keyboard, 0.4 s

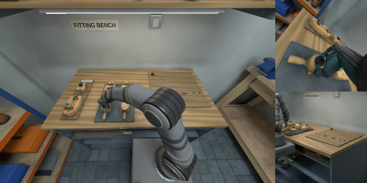R -226 569 351, 1 100 0, -89 1 46, 14, tips 15 20 91, 14 56 91, 6 37 55. Base. Head 0 49. Camera 624, 0 76 65, 100 0 0

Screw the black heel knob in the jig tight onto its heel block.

> d1 f1 s1 e32 x14 middle 0 1 -2
